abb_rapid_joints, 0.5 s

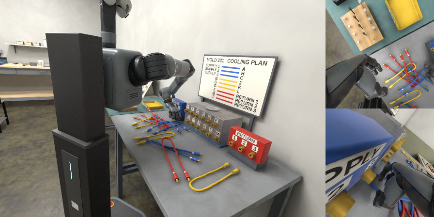R joints 89 26 -115 59 -81 90 -18, 551 -140 842, 5 -3 -100, -41 -91 1, 13, tips 18 26 107, 26 67 109, 6 44 75, -13 41 67. L joints 63 88 -66 103 -61 79 -89, 458 185 1056, -34 -80 -50, -21 -46 87, 48, tips 17 -15 123, 26 -79 124, 6 -79 124, -15 -79 121. Torso joints 679. Base. Camera -492 -557 1279, 85 43 -30, 47 -88 8
T_ROB_R: MoveAbsJ [88.7,26.4,-114.6,59.1,-81.0,90.0,-18.4], vmax, fine, tool0;
T_ROB_R: g_MoveTo 13.1;
T_ROB_R: Set_thumb [17.5,25.8,107.5];
T_ROB_R: Set_index [25.8,66.8,108.9];
T_ROB_R: Set_middle [5.6,43.9,75.2];
T_ROB_R: Set_ring [-13.1,40.6,66.7];
T_ROB_L: MoveAbsJ [62.6,88.2,-66.1,102.7,-60.7,79.4,-88.7], vmax, fine, tool0;
T_ROB_L: g_MoveTo 47.6;
T_ROB_L: Set_thumb [17.2,-14.9,123.2];
T_ROB_L: Set_index [26.5,-79.0,124.3];
T_ROB_L: Set_middle [5.6,-79.0,124.3];
T_ROB_L: Set_ring [-15.5,-79.4,121.1];
Set_torso [679.3];
Set_base [0.0,0.0,0.0];

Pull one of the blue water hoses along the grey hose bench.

T_ROB_R: MoveAbsJ [85.7,23.6,-115.3,54.7,-82.0,88.2,-19.4], vmax, fine, tool0;
T_ROB_R: Set_thumb [17.4,24.8,107.5];
T_ROB_R: Set_index [25.7,66.3,108.9];
T_ROB_R: Set_middle [5.6,43.9,75.4];
T_ROB_R: Set_ring [-13.1,40.7,66.8];
T_ROB_L: MoveAbsJ [62.7,87.9,-66.2,102.5,-60.7,79.5,-88.7], vmax, fine, tool0;
T_ROB_L: g_MoveTo 47.7;
T_ROB_L: Set_thumb [16.7,-14.7,123.4];
T_ROB_L: Set_index [26.3,-79.3,124.4];
T_ROB_L: Set_middle [5.6,-78.1,123.9];
T_ROB_L: Set_ring [-15.9,-79.1,121.1];
